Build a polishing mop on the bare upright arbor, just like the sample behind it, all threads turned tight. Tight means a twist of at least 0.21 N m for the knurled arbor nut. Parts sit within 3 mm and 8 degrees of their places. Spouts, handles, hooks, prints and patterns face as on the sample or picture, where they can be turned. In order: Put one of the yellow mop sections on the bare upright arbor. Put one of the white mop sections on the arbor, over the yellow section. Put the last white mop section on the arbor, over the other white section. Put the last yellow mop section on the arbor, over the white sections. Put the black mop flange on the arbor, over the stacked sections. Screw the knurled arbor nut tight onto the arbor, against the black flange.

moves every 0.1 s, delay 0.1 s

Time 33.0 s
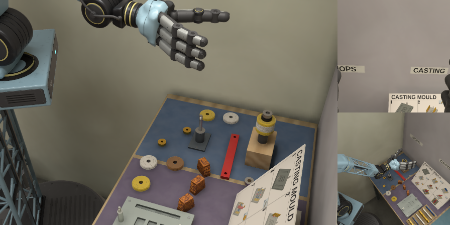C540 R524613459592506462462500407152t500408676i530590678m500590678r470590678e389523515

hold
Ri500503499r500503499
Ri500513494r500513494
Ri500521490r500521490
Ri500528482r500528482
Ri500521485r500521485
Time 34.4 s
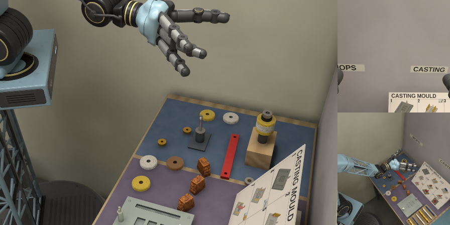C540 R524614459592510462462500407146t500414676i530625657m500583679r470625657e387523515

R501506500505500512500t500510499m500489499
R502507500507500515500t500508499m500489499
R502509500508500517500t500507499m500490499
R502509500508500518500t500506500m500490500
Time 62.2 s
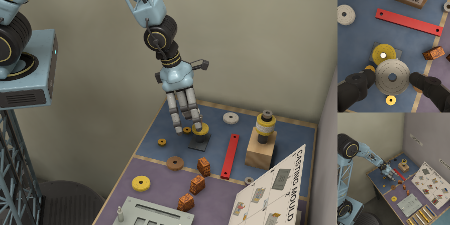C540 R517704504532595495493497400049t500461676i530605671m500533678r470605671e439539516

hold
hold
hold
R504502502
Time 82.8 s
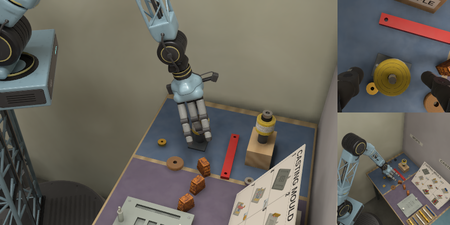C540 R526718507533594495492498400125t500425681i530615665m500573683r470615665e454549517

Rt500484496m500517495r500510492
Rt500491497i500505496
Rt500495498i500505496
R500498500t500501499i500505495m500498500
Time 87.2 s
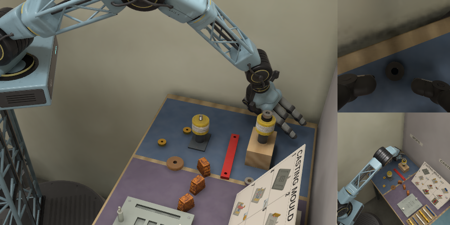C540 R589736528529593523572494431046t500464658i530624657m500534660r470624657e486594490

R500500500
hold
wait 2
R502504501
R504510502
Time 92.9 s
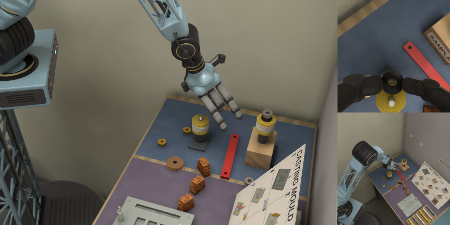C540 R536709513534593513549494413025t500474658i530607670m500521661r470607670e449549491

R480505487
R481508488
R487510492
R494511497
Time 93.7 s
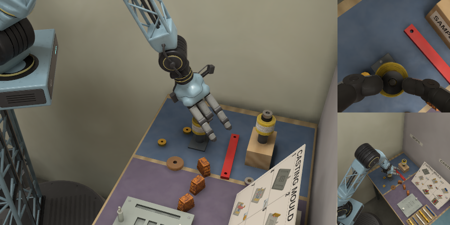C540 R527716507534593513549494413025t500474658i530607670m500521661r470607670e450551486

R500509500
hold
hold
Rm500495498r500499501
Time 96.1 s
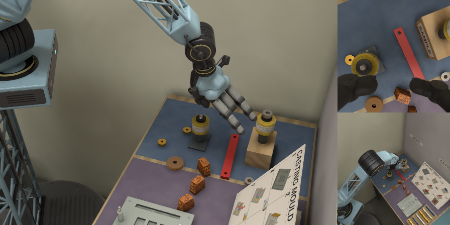C540 R539700492519597516576496435043t500466658i530624657m500532661r470624657e445555470

R527501466495481504500
R527503466494481504500
R527506467494481504500
R527512467493481504500e524531487
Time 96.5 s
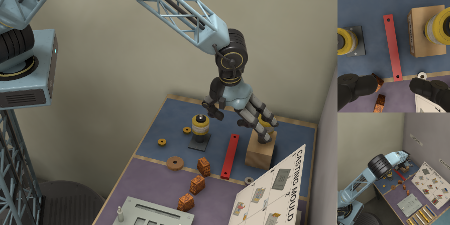C540 R548700480510599513589497455043t500466658i530625657m500532661r470624657e450562464

R526518468493481503500e525533489
R524528470493482502500
R522539473494483501500
R516550480494486501500
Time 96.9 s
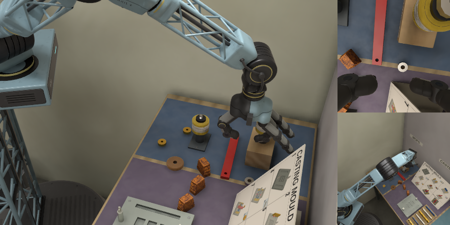C540 R560709465501600505598500483043t500466658i530625657m500532661r470624657e463580459

R511554487495490500500
R505551495497494500500e519532498
R502543498e513526497
R499530500499499499500e508517498
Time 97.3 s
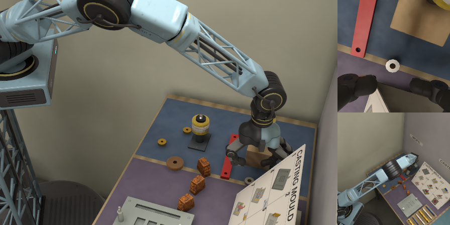C540 R564730460499600501600501496043t500466658i530625657m500532661r470624657e472594457

R499518501
R499508501
hold
hold
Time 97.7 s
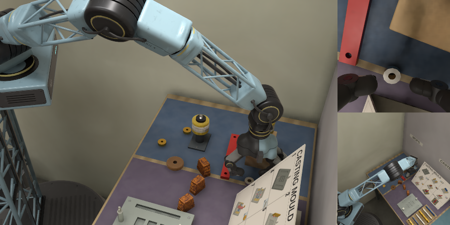C540 R563737460500600500600500496043t500466658i530625657m500532661r470624657e473596457

hold
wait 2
R500503500
R500507499
R499514498
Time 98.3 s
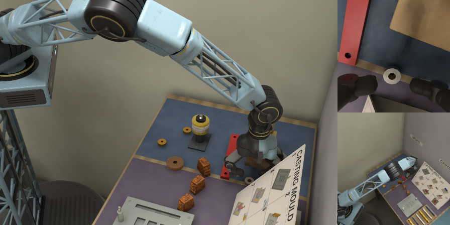C540 R563737460500600500600500496043t500466658i530625657m500532661r470624657e473596457

R499518497
R499517498
R500511499
R500505499
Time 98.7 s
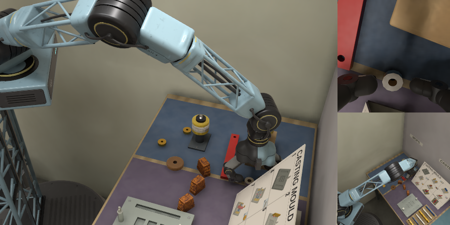C540 R563743459500600500600500496043t500466658i530625657m500532661r470624657e475600457

hold
hold
hold
Rt500503500m500498499
Rt500506500m500494499
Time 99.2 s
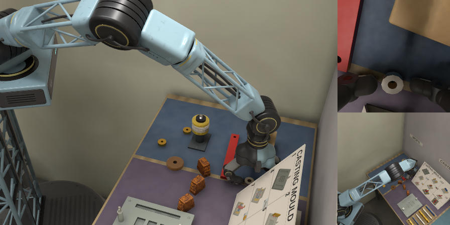C540 R563745459500600500600500496042t500466658i530625657m500532660r470624657e475601457

hold
Rt500505500m500495500
Rm500495500
Rt500503500m500495500
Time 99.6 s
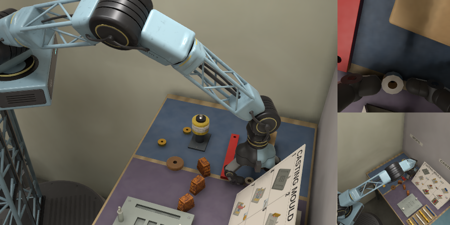C540 R563745459500600500600500496031t500471658i530625657m500526660r470624657e475601457

Rt500498500m500495500
Rt500498500m500500501
Rt500502499i500498502m500496498r500498502
Rt500507497i500493506m500491495r500495505
Rt500509496m500486493r500493506
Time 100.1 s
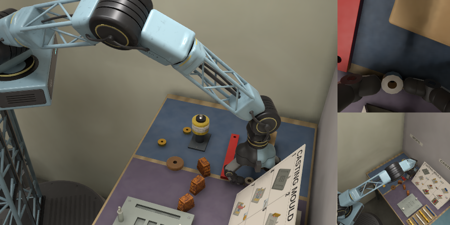C540 R563744459500600500600500496028t500471658i530624657m500523660r470624657e475601457

R500495500i500492506m500488494r500492506
R500488500t500509497i500492506m500487495r500492506
R500476500i500492506r500492506
R500466501500499500500t500509496i500492505m500487495r500492505
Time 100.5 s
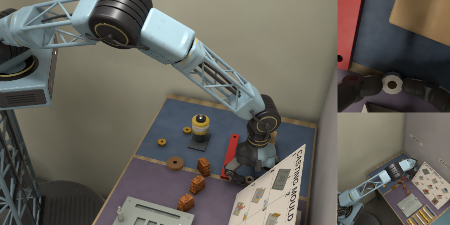C540 R563743459500600500600500496024t500473657i530616664m500521659r470616664e474600457

R500454500t500509496i500492505r500492505e486474500
R500446500500498500500i500492505r500492505e483471500
R500442499500498501500i500492505r500492505e482470501
R500441501500497501500i500492505r500492505e482470504
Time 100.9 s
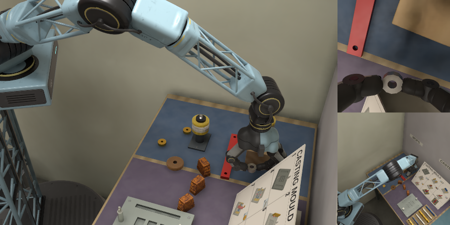C540 R563726459500600500600500498024t500473658i530606670m500521659r470606670e469590457

R499441503500496501500i500493504r500493504e482471505
R497441506500493500500
R493444510501489500500
R490448515501485500500
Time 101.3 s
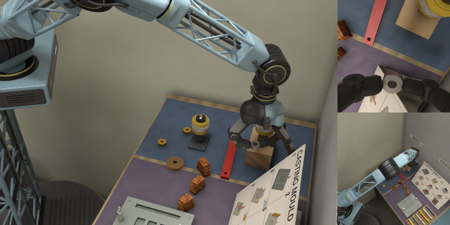C540 R562702460500600499600500504024t500473658i530598675m500521659r470598675e461577459

R487459518500482501500
R486469520500481501500
R486481523500480501500e486487500
R486487522500480500500
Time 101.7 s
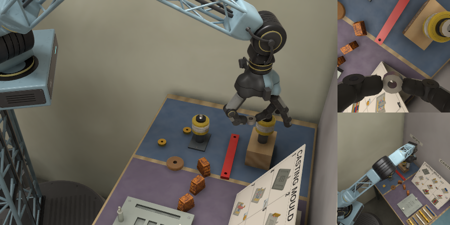C540 R558685467500600500596500527024t500473658i530597676m500521659r470598676e453567462

R484493522501480500500
R484497522501481501500
R484501523501481501500
R485503522500481500500
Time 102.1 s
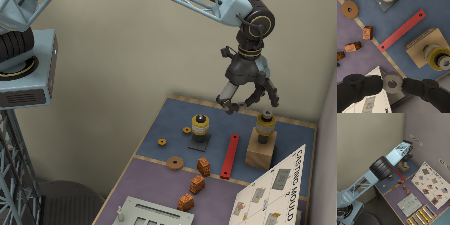C540 R552681476500600500585500553024t500473658i530597676m500521659r470598676e449563462

R484505523500480500500
R484508524500480500500
R484513524501480501500
R484516523501481501500e500503495
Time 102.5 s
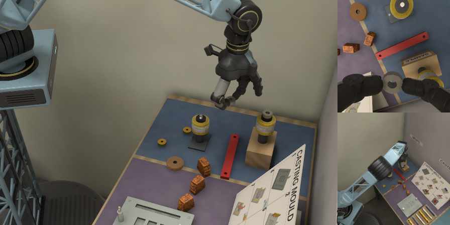C540 R546684485500600500567500574024t500473658i530597676m500521659r470598676e446560462

R483519524500481500500e502505495
R483523524500481500500
R482529525500480500500
R483534525501481500500
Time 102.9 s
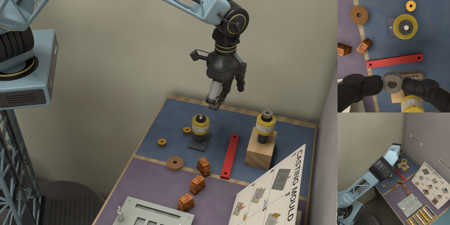C540 R539691495500600499545501589024t500473658i530597676m500521659r470598676e447562461

R484535522501484500500
R487532518501487500500
R491523513500491500500
R495515508500492500500
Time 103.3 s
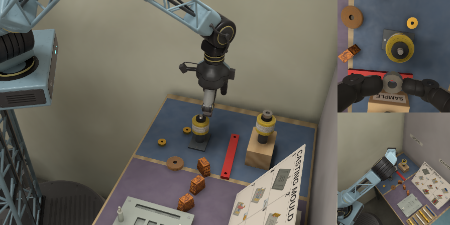C540 R532706504500600500521500598024t500473658i530597676m500521659r470598676e453567461

R498506503500487500500e503508493
R499502501500477500500e500510486
R499499500501465500500
R500499500501457499500
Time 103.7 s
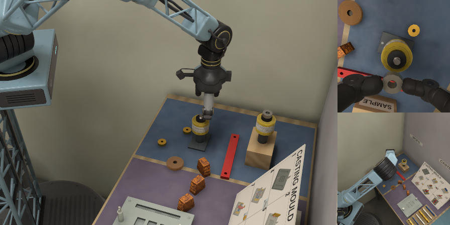C540 R532709506500600500503500600024t500473658i530597676m500521659r470598676e454570458

R500500500500459499500
R500500500500467499500e499514485
R500500501500480500500
hold
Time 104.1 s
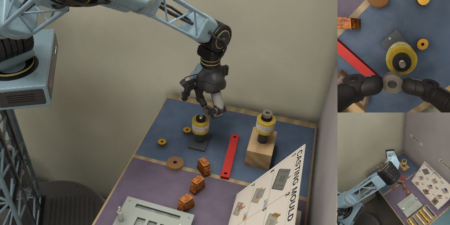C540 R531709506500600500447500585024t500473658i530597676m500521659r470598676e453576450

hold
R500499500500500500500
hold
Rt500510495i500499500m500488495
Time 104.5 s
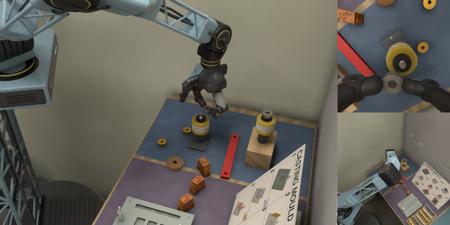C540 R532709506500600500444500583024t500473658i530597676m500521659r470598676e453576450

R499501501
R496502502
R492505503i500498500
R488508504
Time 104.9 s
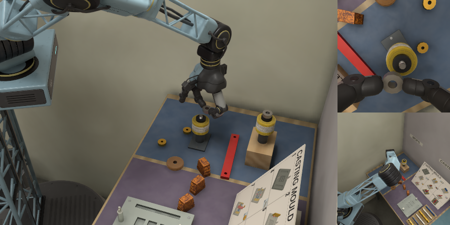C540 R531709506500600500444500583024t500474657i530596676m500521660r470598676e453576450

R489511505
R493511504
R498510501
R500508500
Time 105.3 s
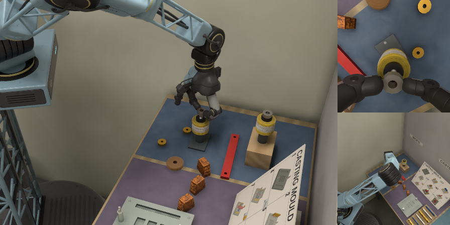C540 R527713508500600500444500583024t500474657i530594676m500521660r470598676e453576451

R499506499
hold
hold
R500501500
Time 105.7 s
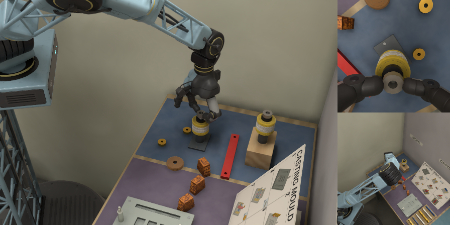C540 R527716507500600500444500583024t500474657i530594676m500521660r470597676e454577451

hold
hold
R500501500500509500500
R500501500500520500500e502495507
R500501501500534501500
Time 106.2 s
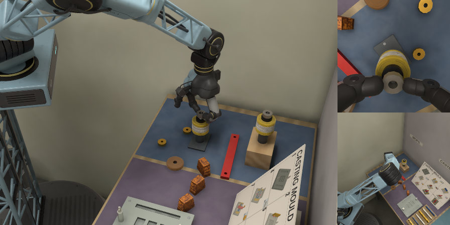C540 R527716507500600500451500587024t500475657i530594676m500521660r470597676e455576452

R501501501500543501500
R501501500499549500500e503484523
R501501500499550500500
R500501499500551500500
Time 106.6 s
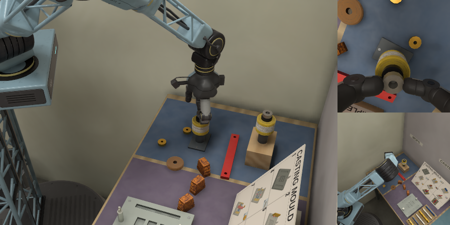C540 R527716508500600500499500600024t500475657i530594676m500521660r470597676e455571458

R501501499500551500500
R501501499499552500500e503486525
R501501499499552501500
R500501499500552501500
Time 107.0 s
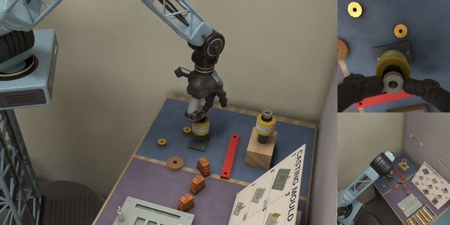C540 R528716507500600500571500570024t500475657i530594676m500521660r470597676e456564470

R500501499500553500500t500508497m500486494
R500501499499554500500
R500501499499555500500e502490528
R500501499499555500500
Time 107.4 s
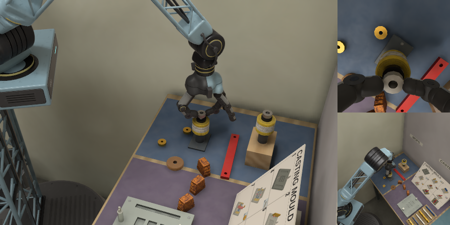C540 R528716507500600500599500513024t500475657i530594676m500521660r470597676e457560479

R499501499500555500500
R499501500500556500500
R499501500499557500500e503494528
R499502500499557501500
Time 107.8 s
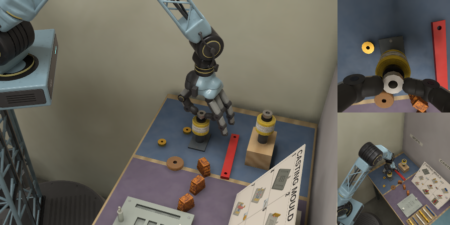C540 R527716507500600500580500440024t500475657i530594676m500521660r470597676e457556490

R499502500499557500500
R500501500499558500500
R499501500499558500500
R499502500500557500500e503498527
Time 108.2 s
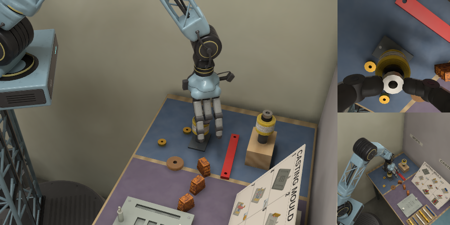C540 R527716507500600500502500400024t500475657i530594676m500521660r470597676e459554505

R499502500499557500500
R499502500499557500500e503500527
R500502501499558501500
R499501500500558500500
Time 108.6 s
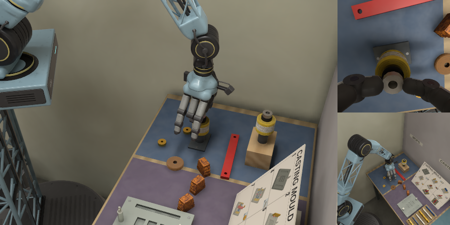C540 R527716507500600500438500422024t500474657i530594676m500521660r470597676e459553513

R500501500499550500500
R499501500499539500500
R500502500500525501500
hold
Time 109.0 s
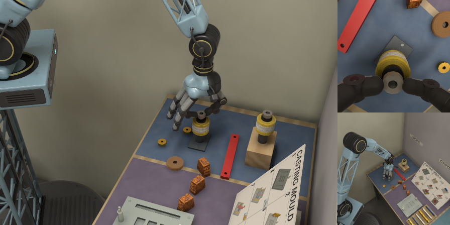C540 R527716507500600500402500480024t500474657i530594676m500521660r470597676e460554523

hold
Rt500507498
Rt500504499m500493497
R499502499500498500500t500499500m500499500
Rm500501500
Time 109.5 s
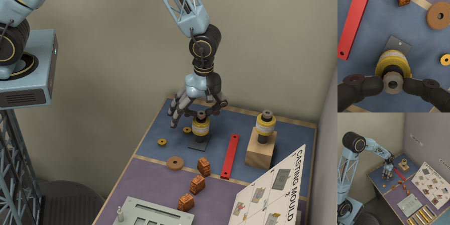C540 R527716507500600500401500490024t500474657i530594676m500521660r470597676e460554525

hold
R500501500t500499500m500501500
R500501500500498500500t500499500i500502499m500502500r500502499
R500501500500488500500t500495501i500506498m500506500r500505497
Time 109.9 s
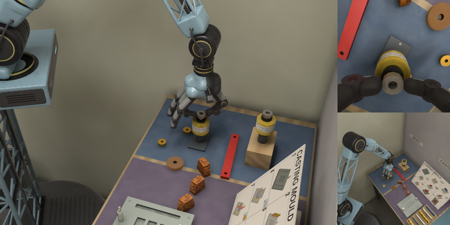C540 R527716507500600500401500489028t500472657i530594676m500523660r470597676e460554525

R500501499500476500500t500494501i500517491m500507500r500515491
R501500499500461500500t500495501i500520489m500504500r500516490
R501500499501450500500t500499500i500519488r500516489
R500500500501444500500t500501500i500514490r500514489
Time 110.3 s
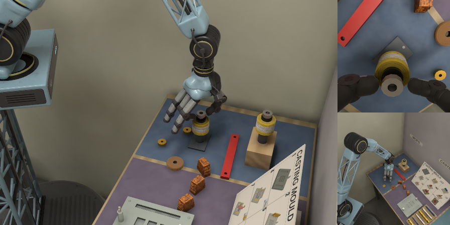C540 R527716507500600500413500451038t500467658i530611667m500529660r470611667e460554521

R500500500501442500500i500510492r500511492
R500499500501442500500r500507494e497500470
R501499500501443500500
R501500499501443500500i500502498
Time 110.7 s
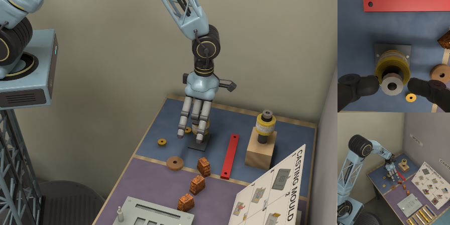C540 R527716507499600500475500403037t500469657i530623658m500529660r470623658e460554510

R501500500501443499500r500501499e498503470
R500500501501443499500
R500500500501443500500
R500500501501443500500e498507469
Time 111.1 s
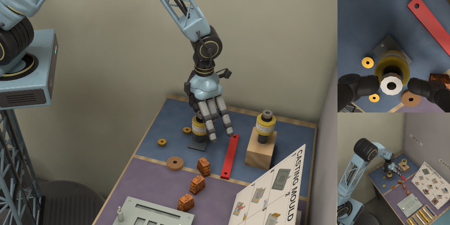C540 R527716507500600500553500415037t500469657i530625657m500529660r470624657e458555499

R500500501501443500500
R500499500501444500500
R500500500501445500500e498509471
R500500501500445500500
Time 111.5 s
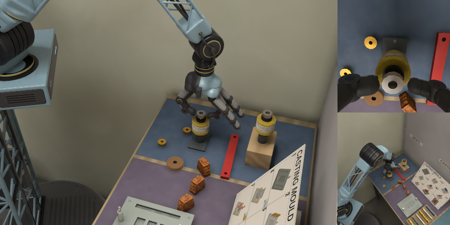C540 R527716507500600500599500488037t500469657i530625657m500529660r470624657e457558484

R500500500500445500500e498511470
R499500501501446500500
R500500500501448500500
R500500500501448500500
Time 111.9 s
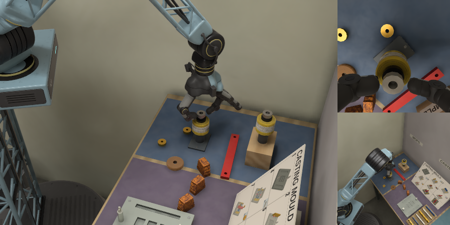C540 R527716507500600500585500552037t500469657i530625657m500529660r470624657e457562475

R500499501501448500500e498514472
R499500501501449500500
R499500500500450500500e498516473
R499500501500450500500
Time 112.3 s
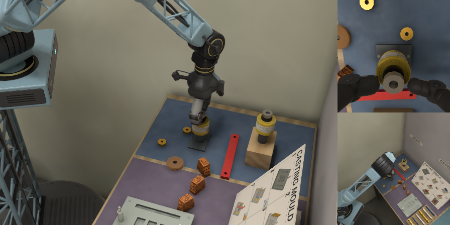C540 R527716507500600500521500598037t500469657i530625657m500529660r470624657e456569462

R500500500501450499500
R500500499501450499500
R499500500500451500500e498519477
R500500501500452500500
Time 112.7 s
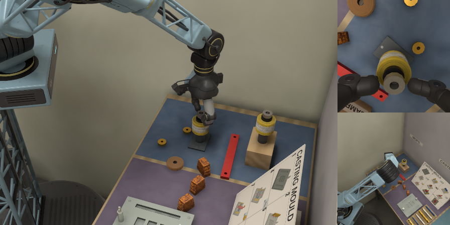C540 R527716507500600500461500592037t500469657i530625657m500529660r470624657e455573455

R500501500500456500500
R500500500501463500500
R499500500500474500500
R500500500500487500500
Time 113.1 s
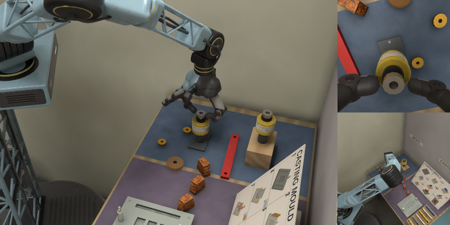C540 R527716507500600500415500553037t500469657i530625657m500529660r470624657e454581447

hold
R500500501500500500500
hold
Rt500501500m500499500
